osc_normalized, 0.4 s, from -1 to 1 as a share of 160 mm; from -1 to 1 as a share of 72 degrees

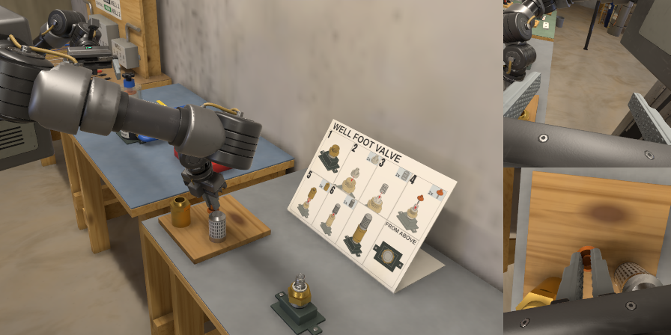R 526 -159 864, 34 7 -94, 22 -98 0, 11. L 358 118 1190, -34 -92 -22, -94 34 4, 110. Camera -145 -1073 1601, 58 66 -48, 75 -66 2

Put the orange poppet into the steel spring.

[-0.013, -0.135, 0.404, 0.001, -0.002, -0.035, 0.87, 0.000, 0.000, 0.000, 0.000, 0.000, 0.000, -1.00]
